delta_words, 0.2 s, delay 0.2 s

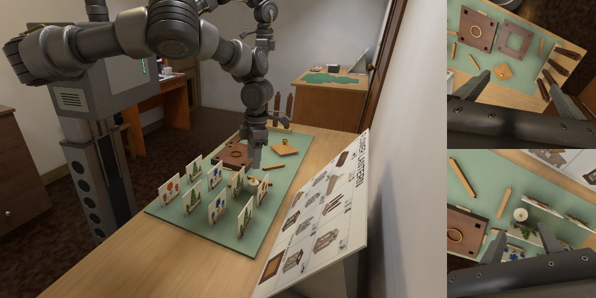R 90 383 663, -1 100 0, 15 0 -99, 58. L 159 178 1055, 0 100 0, 31 0 95, 110. Base. Camera 1312, 0 46 89, 100 1 0

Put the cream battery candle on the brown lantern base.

R right 10 down 15 cw 7 L right 0 B500500500
